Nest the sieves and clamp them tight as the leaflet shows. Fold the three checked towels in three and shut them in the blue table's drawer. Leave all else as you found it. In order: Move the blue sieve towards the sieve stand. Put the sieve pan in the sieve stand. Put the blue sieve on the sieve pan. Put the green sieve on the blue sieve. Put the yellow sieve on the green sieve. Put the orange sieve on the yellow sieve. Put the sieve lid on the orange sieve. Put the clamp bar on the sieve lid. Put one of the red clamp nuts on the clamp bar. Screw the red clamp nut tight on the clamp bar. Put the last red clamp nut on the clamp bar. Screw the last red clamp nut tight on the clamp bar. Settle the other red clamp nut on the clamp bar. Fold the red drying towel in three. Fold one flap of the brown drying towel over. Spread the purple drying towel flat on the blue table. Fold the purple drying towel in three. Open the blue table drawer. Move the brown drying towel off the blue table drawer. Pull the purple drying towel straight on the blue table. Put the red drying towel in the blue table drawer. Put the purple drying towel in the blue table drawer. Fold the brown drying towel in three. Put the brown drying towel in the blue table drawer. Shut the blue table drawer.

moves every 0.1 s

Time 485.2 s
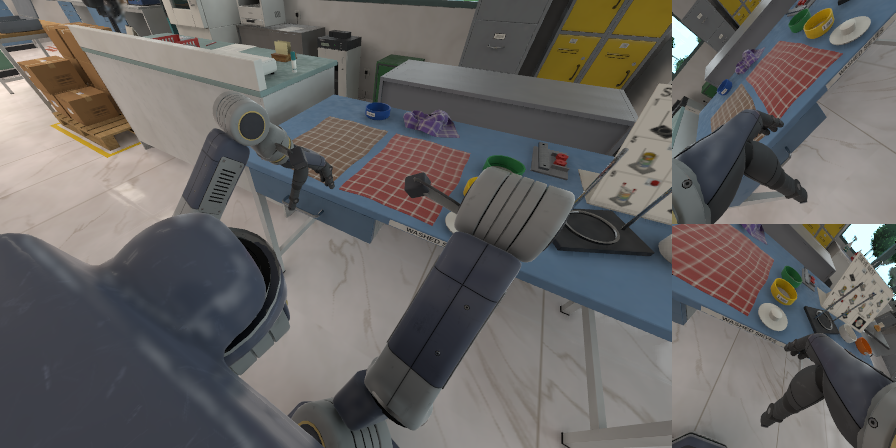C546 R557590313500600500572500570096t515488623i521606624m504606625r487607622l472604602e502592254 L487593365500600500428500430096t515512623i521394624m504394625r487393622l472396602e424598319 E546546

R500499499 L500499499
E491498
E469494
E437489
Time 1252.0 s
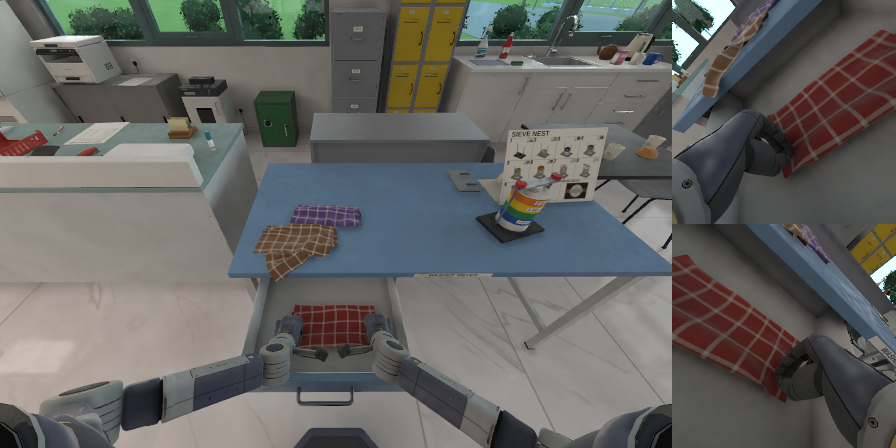C544 R528699329500600509500491600000t515543622i521554624m504556624r488552622l472554609e587629250 L471699328500600509500509400000t515457623i521445625m504445624r487448622l473446610e405619265 E500544

R500503499t501508497i499495498 L500503499t501496499i500504499m500501500r500502500
R500503499m500499500 L500502500t501496499i500503499
Rt501503499i500497499 L501502500t501499499
Rt501502499 Lt500501500i500501500r500501500l500501500
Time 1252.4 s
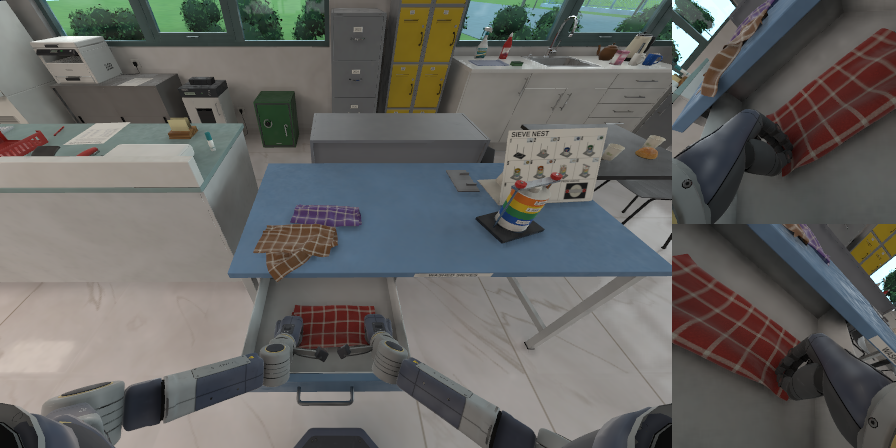C544 R528699330500600509500491600000t514545622i521554625m504555624r488552622l472553609e587629251 L471699328500600509500509400000t515456622i521446624m504447624r487449622l473447610e406619266 E500544

Rt501501500i500498500 Lt500502501i500501500
Lm500499501
Rt501501500m500501501 Lt500502501i499500500
Rt501500500 Lt501503501
Rt501499501i500499500r500499500
R501503500t501498501i501500500 L500502499t500504501i501500500
R501503500500500500500t501497501 L500502500
R501503502501500500500i500501500l500499500 L500502502501500500500
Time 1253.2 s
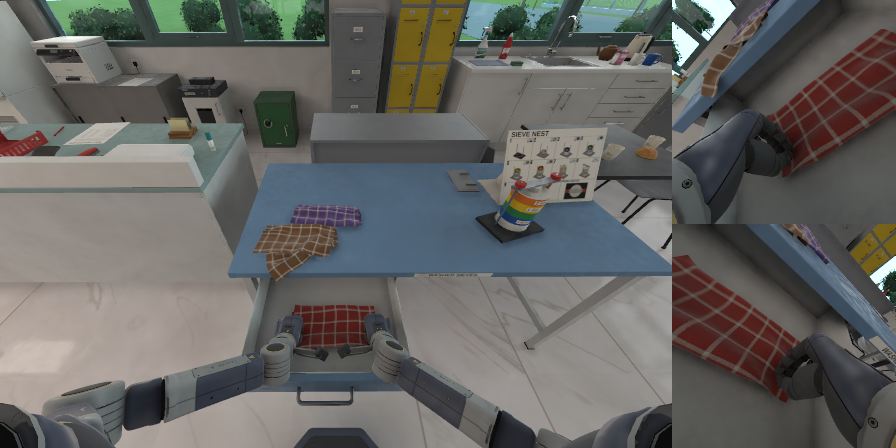C544 R528699330500600510500490600000t514543623i521553625m504555624r488551622l472553609e587629251 L471699329500600509500509400000t515458623i521446625m504447624r487450622l473448610e406619266 E500544

R500504505502500500500t501497501 L499503505502500500500
R500504509503500500500 L499503509504500500500
R500504514504500500500 L498503514505500501500
R500504517505500500500 L498503517505500500500i499499500
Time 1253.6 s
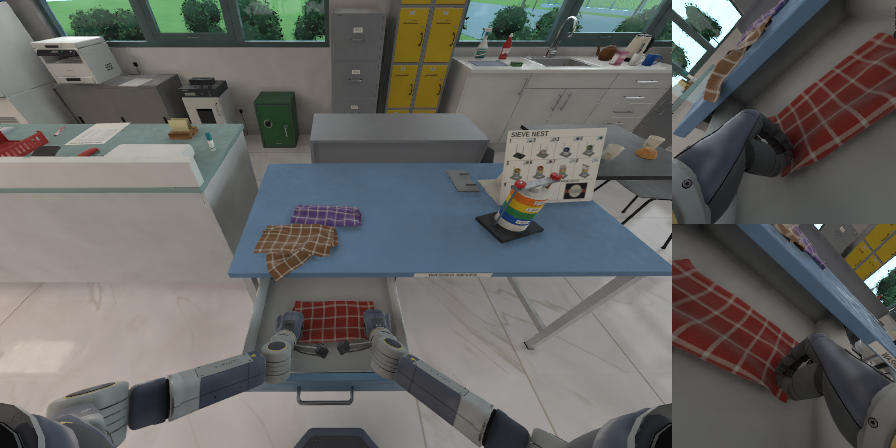C544 R527699335500599515500485599000t514543623i521554625m504555624r488551622l472552609e585630251 L471699334500599515500515401000t515458623i521446625m504447624r487450622l473448610e407620266 E500544

R500504519506500500500 L498503519505500500500e506502504
R500504520507500499500 L498503520506500500500e507503504
R499504519507500499500 L498504520507500500500e508505501
R499504519508501500500i500499500 L497504520508499500500e509506499
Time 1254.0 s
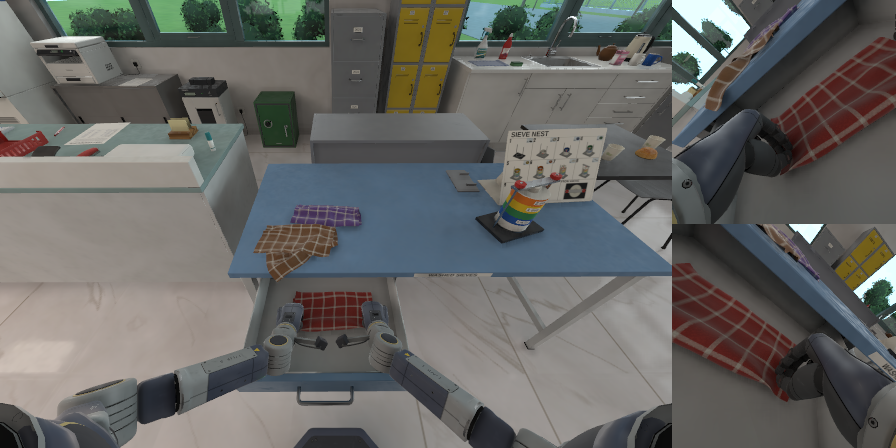C544 R526699344500597525500475597000t515544622i521555625m504555624r488551622l472552609e579633251 L471699342500597524499524403000t515457622i521445625m504446625r487450622l473448610e409622267 E500544

R500504519509501500500 L497503519509499500500i500501500e509506499
R500504519509500500500 L497503520509500500500t501503501
R499504519509500500500 L498504520509500500500
R499504518509500500500 L498504519510500500500
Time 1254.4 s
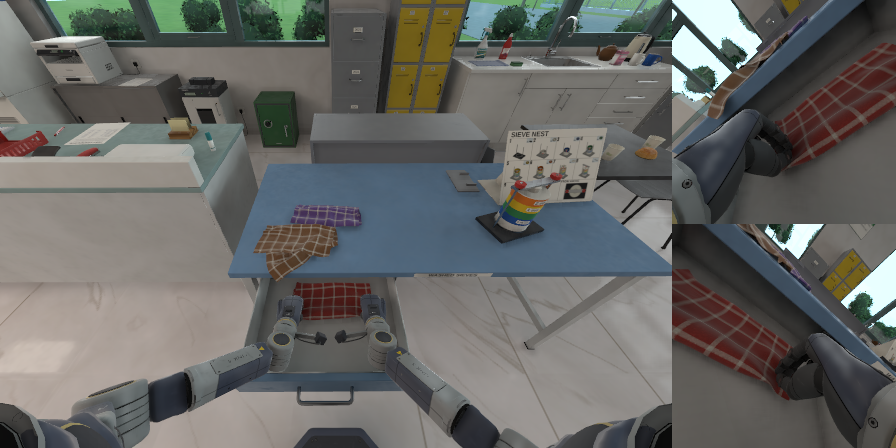C544 R526699353500593537500463593000t515545622i521555626m504555625r488551622l472552609e573635251 L470700351500593537500537407000t515456622i521445625m504446625r487450622l473448610e413624267 E500544

R500504518509500500500t500495502i500499500 L498503519510500500500t500504502
R500504517509500500500 L498503517509500500500
R499504515508501500500 L498503515508500500500
R499503511506501500500 L499503511506500500500t500505502
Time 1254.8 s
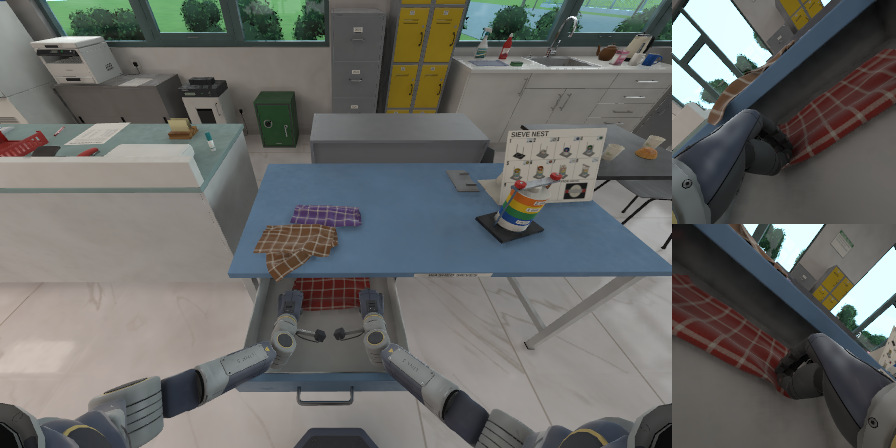C544 R525700359500588547500453588000t514546622i521556626m504556625r488551622l472552609e571634258 L469700358500588547500547412000t515455622i521444625m504446625r487450622l473448610e417625269 E500544

R500503507504500500500 L499503506
L499502503t500506502
L499502501501500500500
hold
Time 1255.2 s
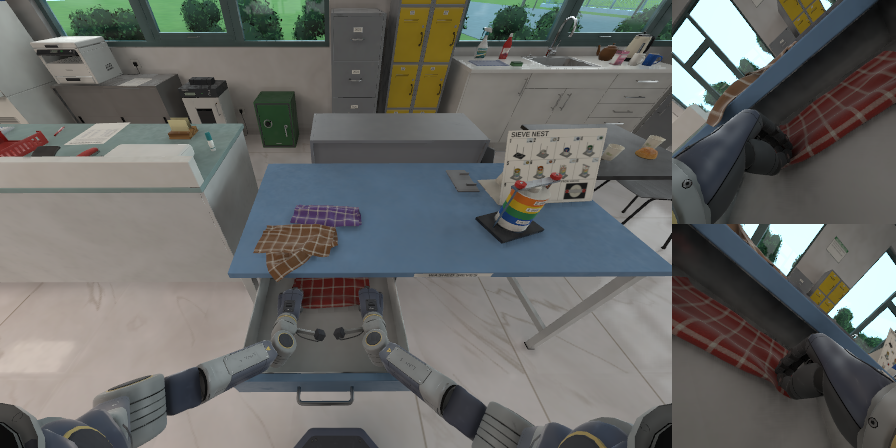C544 R525700361500586550500450586000t514546622i521556626m504556625r488551622l472552609e572633260 L469700360500586550500550414000t515455622i521444625m504446625r487450622l473448610e418626270 E500544

Lt500508502i501500500m500498500r500494500l499493500
Lt500510503
R501502501500500500500 L500503501501499500500t500511503r500495500l500495500
R501503503502500500500 L500503503502499500500t500512503i499500500
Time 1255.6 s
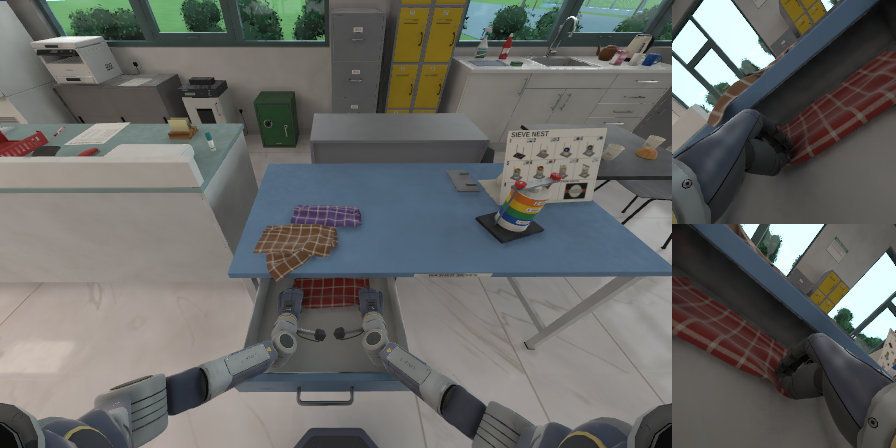C544 R525700361500586551500449586000t514546622i521556626m504556625r488551622l472552609e572633260 L469699360500586551500551414000t515456622i522444626m504444625r487444622l472442610e418626270 E500544

R501503505504500500500 L499503505503500500500t500513503
R500503507505500500500 L499504508505500500500t500514504
R500504509506500500500 L499505511506500500500t499514504
R500504511507500500500 L500505511507500500500t499514504
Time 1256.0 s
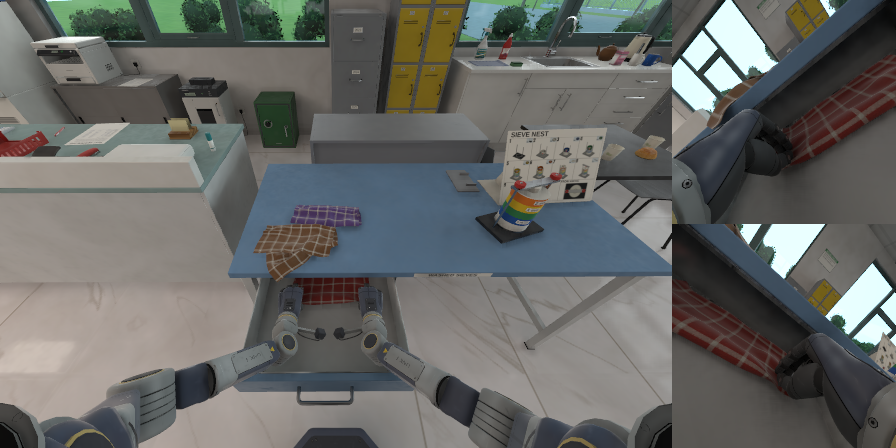C544 R525700365500581558500442581000t514546622i521556626m504556625r488551622l472552609e571632266 L469699364500581558500558419000t516458623i521444626m504444625r487444622l473442610e421626273 E500544

R500504511507500500500 L499505511507500500500t499516504
R500503511507500500500 L499505511507500500500
R500503511506500500500t501490503i500500499r500506500l500505500 L499506511506500500500t499517503
R500503511506500500500t501489503 L499506511505500500500t499518503
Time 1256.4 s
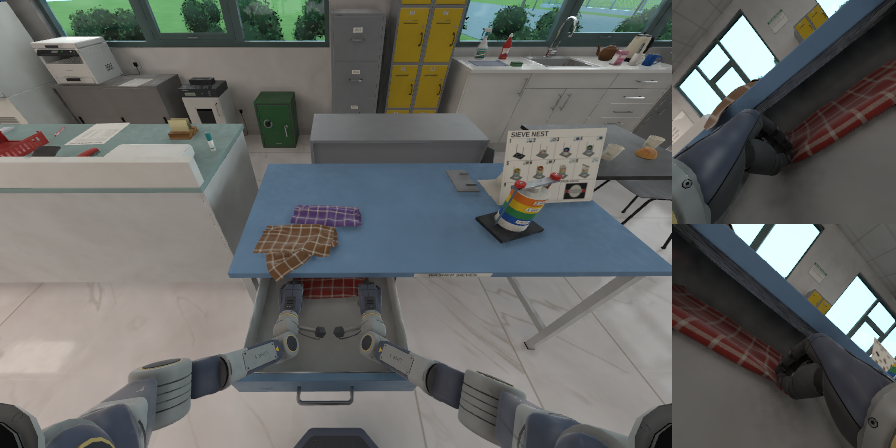C544 R525700370500575566500434575000t515545622i521556626m504556625r488554622l472555609e568630273 L469699369500575566500566425000t516458623i521444626m504444625r487444622l473442610e426626277 E500544

R500503509505500500500t501487504l500505500 L499505510505500500500
R500502508504500500500t501486504 L499505508504500500500t498520504
R500503505503501500500t501485504 L499505506503500501500t498520504
R500503503t500484504 L500505504t498521504
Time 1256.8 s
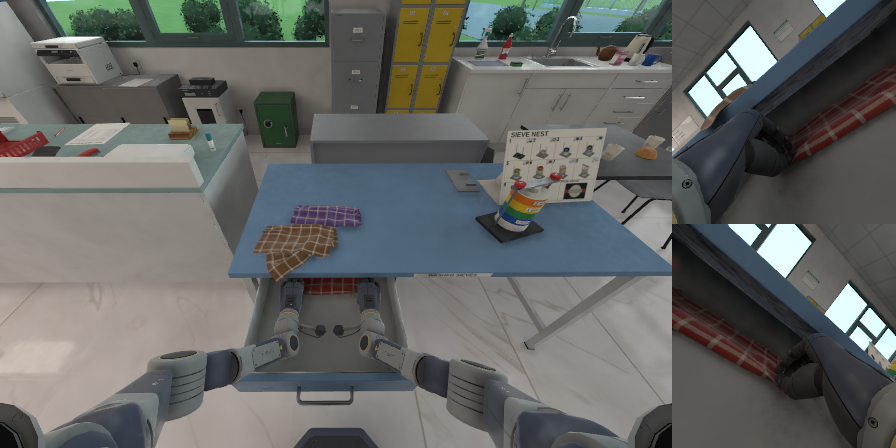C544 R524700373500570571500429570000t515544623i521556625m504556625r488557622l472558609e563629278 L468699373500570571500571430000t516459623i521444626m504444625r487444622l473442610e431625281 E500544

R500503502500500500500t500483504 L500505502500500500500
Rt500483504 Lt498521504
Rt500482503 Lt498522503
hold
Rt500481503 L499506500
R501504499t500481504 L499505499t499522504
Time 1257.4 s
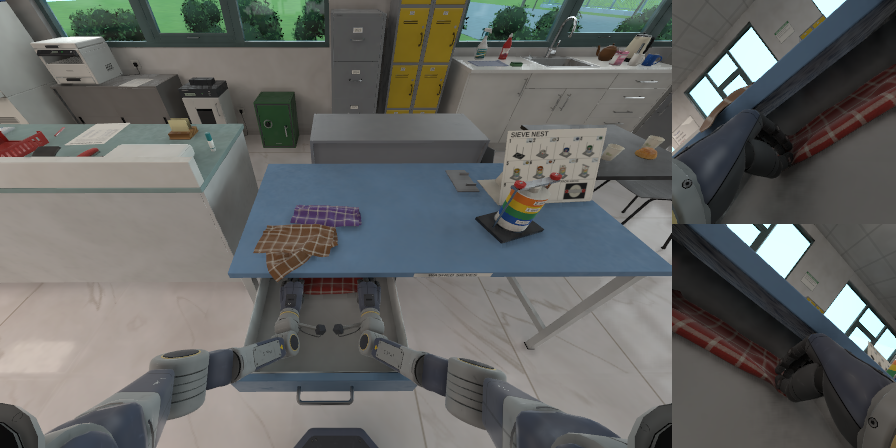C544 R524699374500570571500429570000t516541623i521556625m504556625r488557622l472558609e562628278 L469699373500570571500571430002t515461623i521444626m504444625r487444622l473442610e432625281 E500544

R501504498 L499504498
R500502496t499481504 L499502497t498522504
R500500494498500500500 L500501496498500500500t498522503
R500498493497500500500t498481504 L500499493497500500500
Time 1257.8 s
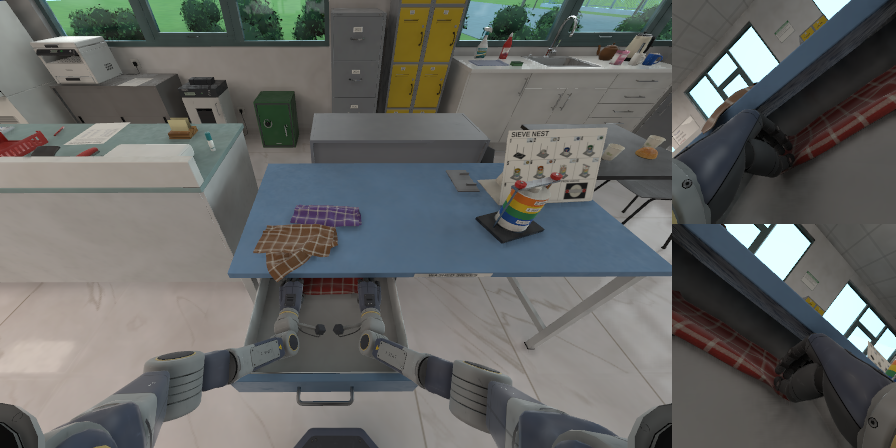C544 R525698372500571571500429571003t516538624i521556625m504556625r488557622l472558609e565629276 L468698372500571571500571429005t515464625i521444626m504444625r487444622l473442610e430625279 E500544

R500496491497500500500 L500497490496500500500
R500496488495500500500 L500495488495500500500t498517502
R501495485493500500500t499489501 L500495486493500500500t499513502
R501494481491500500500t499492501 L500494482491500500500t499508501
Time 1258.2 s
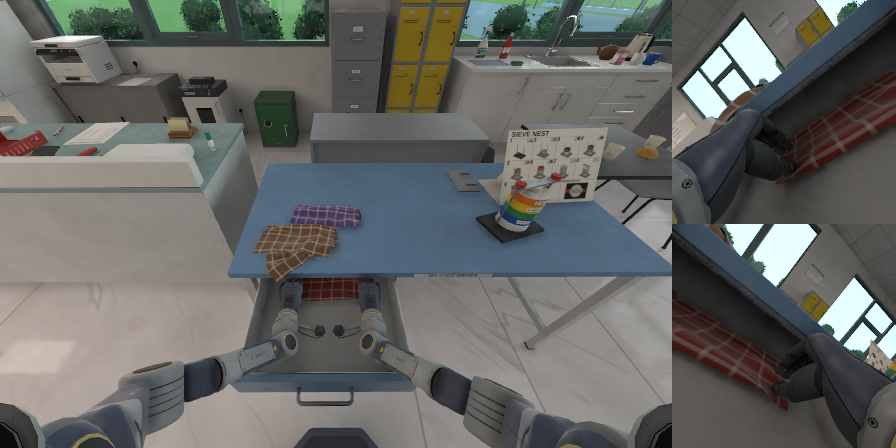C544 R525696369500575567500433575011t515529627i521556625m504556625r488557622l472558609e570631268 L468696368500575567500567425015t514473626i521444626m504444625r487444622l473442610e423625274 E500544

R500492479490500500500t499496500 L500492479490500500500t500503500
R500489478489500500500t499500500 L499488479489500500500t500498500
R500485479488500500500t500508499 L499485479489500500500t501489499e481496483
R499480481489500500500t501511498e490506465 L499481480489500500500t501486498e480493489
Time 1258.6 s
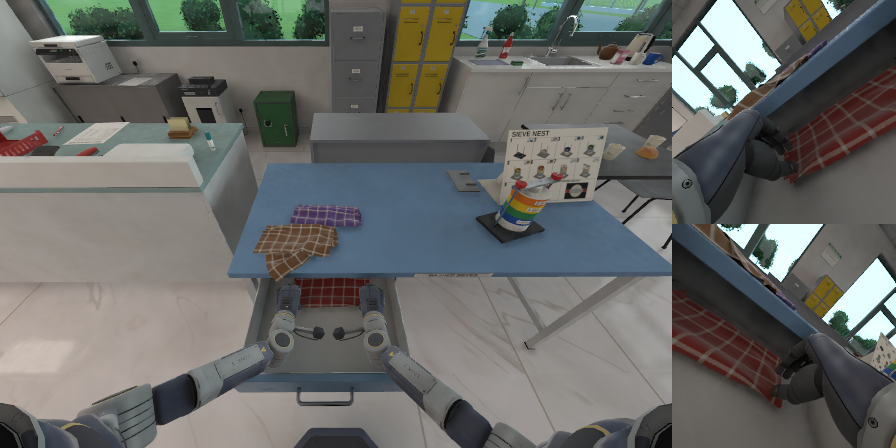C544 R525693359501584554500446584015t514525627i521556625m504556625r488557622l472558609e570635250 L468692359500584554500554416017t514476627i521444626m504444625r487444622l473442610e414625264 E500544

R498476483490499500500t501510498e499502480 L499477482488500500500t501489498
R498473486490500500500t501506498 L497474486489500501500
R497471488489500500500t500503499 L496471489490500501500t500497499
R494469491490499500500 L494468492491500500500
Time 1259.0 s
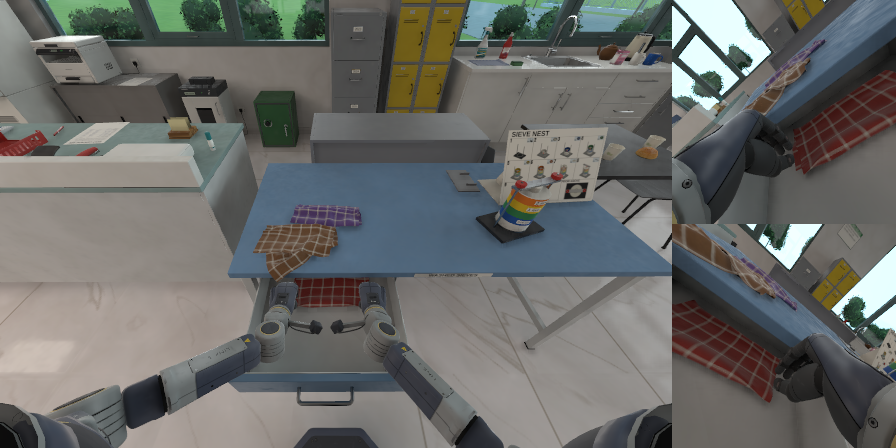C544 R524682352500592540501460592004t515537624i521556625m504556625r488557622l472558609e572635246 L467682352500592540500540408005t515463625i521444626m504444625r487444622l473442610e405620264 E500544

R493467495492499500500 L492466496492500500500e480477513
R492466500493500499500e501498520 L491466501493500500500
R491466505493500499500e504495532 L491466505493500500500
R490469511494500500500e508490543 L490468511494500500500
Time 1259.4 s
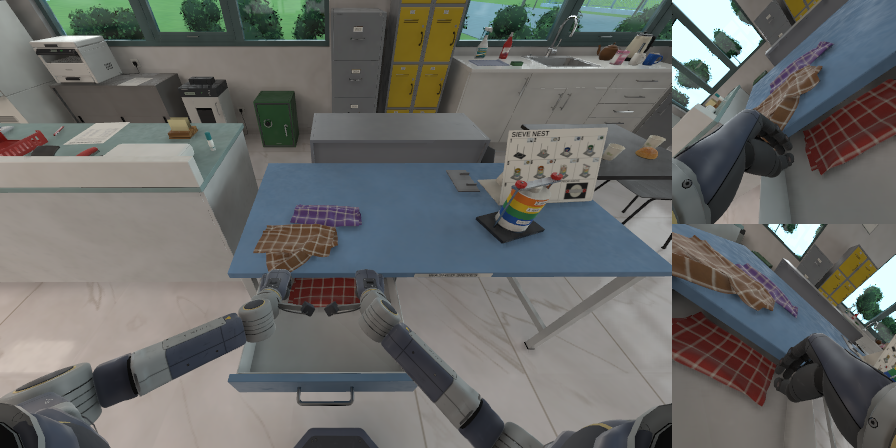C544 R520666351500596527500473596004t515537624i521556625m504556625r488557622l472558609e574634255 L463666351500596528500528404003t515462624i521444626m504444625r487444622l473442610e397610270 E500544

R489471518495500500500 L489471518495501500500
R488474525496500500500 L488475525495500500500
R487477530496500500500 L488477530496500500500
R487481533497500501500 L487481533497500500500e499475524
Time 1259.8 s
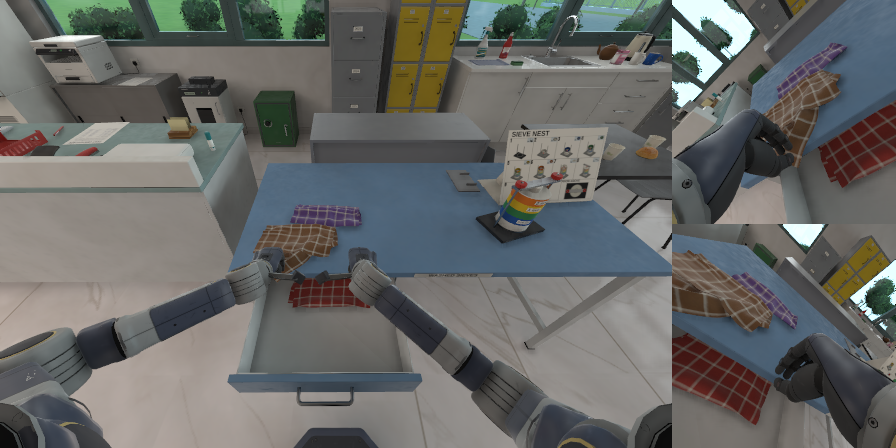C544 R514655361501598520500480598004t515537624i521556625m504556625r488557622l472558609e575626276 L458654361500598520500520402003t515462624i521444626m504444625r487444622l473442610e394599278 E500544

R487484535498500501500 L487485535497500500500e502475524
R488489537499500500500 L488489537e506480523
R489493539 L489493539e509484522
R490497540500500500500 L489497540
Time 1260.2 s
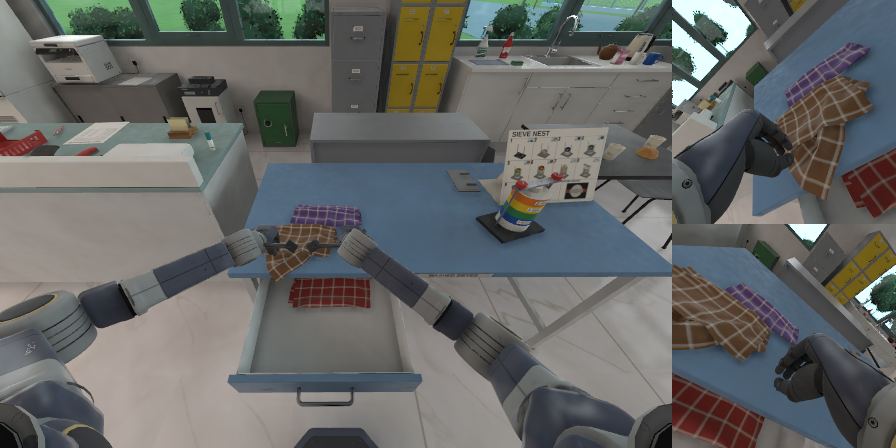C544 R509650378500598517500483598004t515537624i521556625m504556625r488557622l472558609e570616293 L453650378500599517500517401003t515462624i521444626m504444625r487444622l473442610e396590288 E500544

R490498540 L490498539
R491499536 L491499535
R493500530 L492498530
R497500521e487485513 L495499521e512493513
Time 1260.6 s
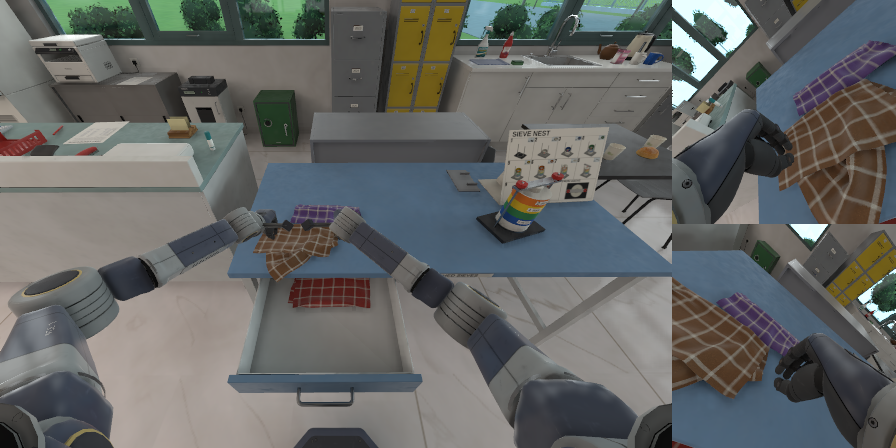C544 R504649393500599517500483599004t515537624i521556625m504556625r488557622l472558609e560607302 L448649393500599517500517401003t515462624i521444626m504444625r487444622l473442610e402587296 E500544

R499499512 L497499512
R501499505 L499498505
R501500500
hold
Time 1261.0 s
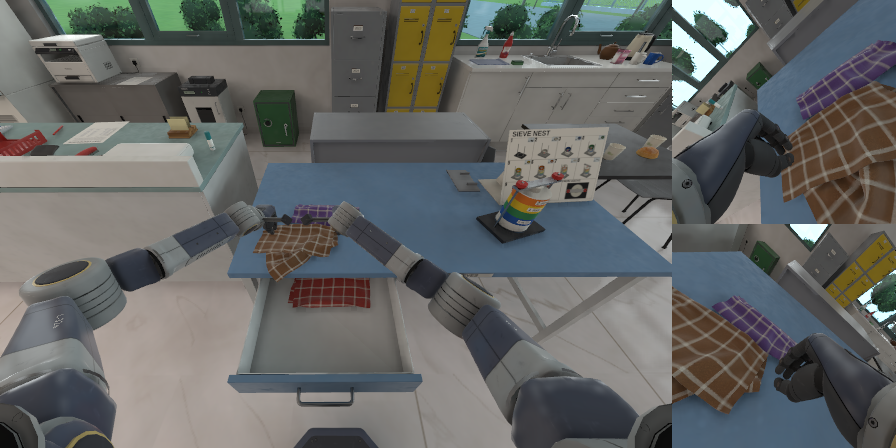C544 R504649397500599517500483599004t515537624i521556625m504556625r488557622l472558609e559604304 L447649397500598518500518402003t515462624i521444626m504444625r487444622l473442610e404585298 E500544

L501500498
hold
hold
hold
R502500498 L501500498
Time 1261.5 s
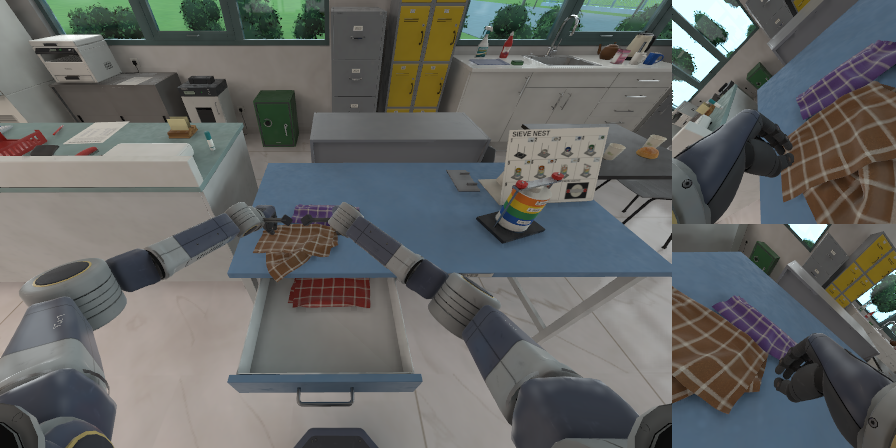C544 R504649397500598517500483598004t515537624i521556625m504556625r488557622l472558609e559604304 L447649397500598518500518402003t515462624i521444626m504444625r487444622l473442610e404585298 E500544

hold
hold
hold
B503499500
B511496500
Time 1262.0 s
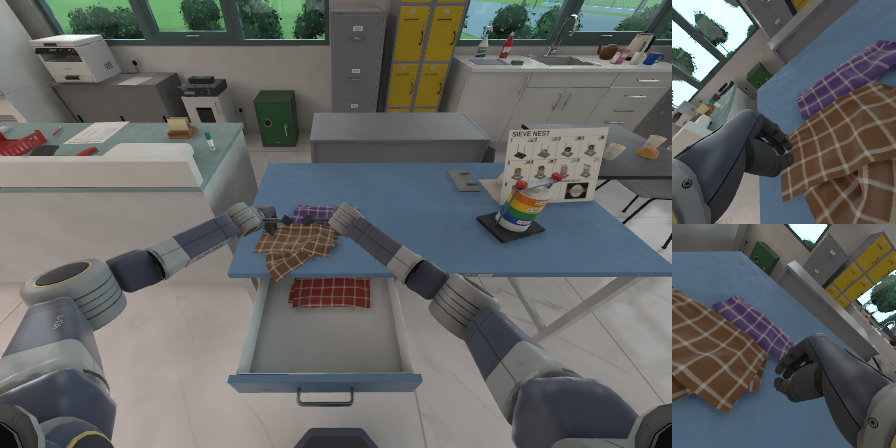C544 R504649397500598517500483598004t515537624i521556625m504556625r488557622l472558609e559605305 L448649397500598518500518402003t515462624i521444626m504444625r487444622l473442610e404585298 E500544

B522491500
L502501502499500500500 B532487500
B540484500
B544483500
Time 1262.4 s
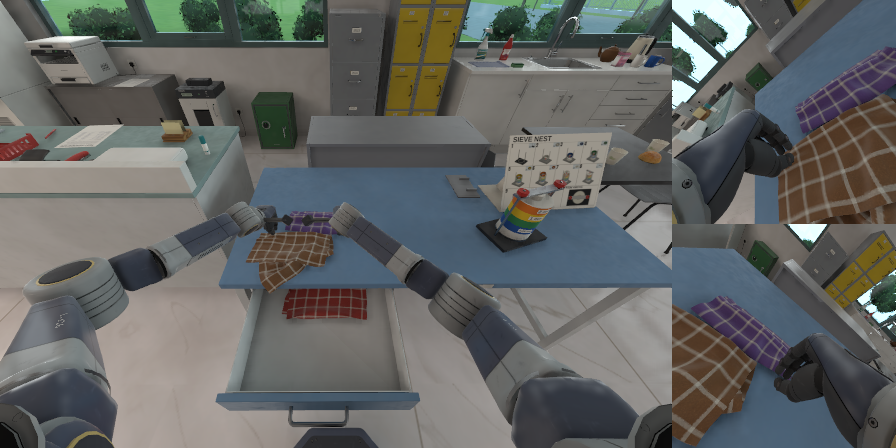C544 R504650398500598517500483598004t515537624i521556625m504556625r488557622l472558609e559604305 L448650398500599517500517401003t515462624i521444626m504444625r487444622l473442610e405585299 E500544

B545483500
B541484500
B535486500
B526490500
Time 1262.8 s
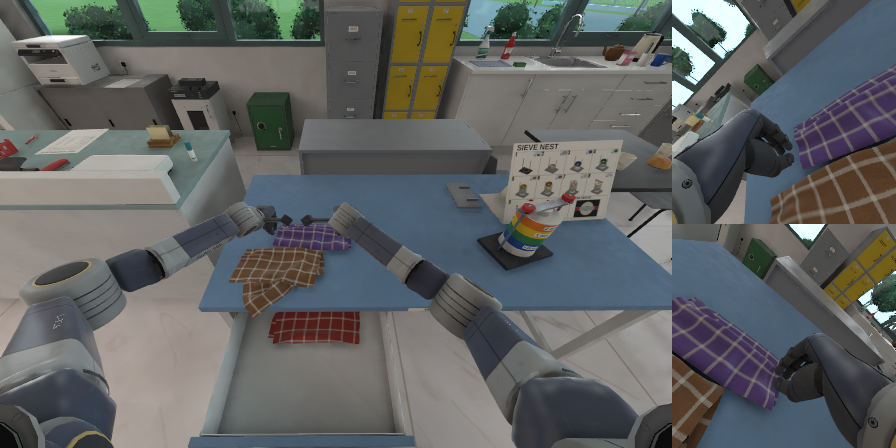C544 R504650396500599517500483599004t515537624i521556625m504556625r488557622l472558609e559604303 L447650396500599517500517401003t515462624i521444626m504444625r487444622l473442610e404585297 E500544

B515494500
hold
hold
hold
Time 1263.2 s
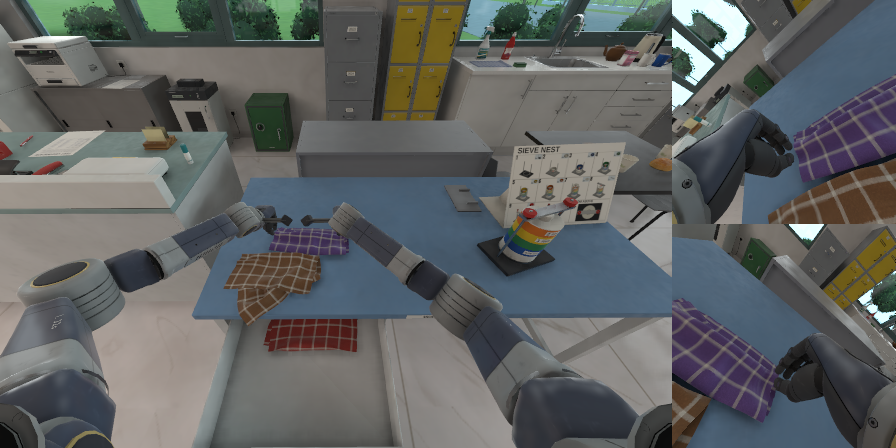C544 R504649396500598517500483598004t515537624i521556625m504556625r488557622l472558609e559605303 L447649396500599517500517401003t515462624i521444626m504444625r487444622l473442610e403585297 E500544

hold
hold
hold
hold
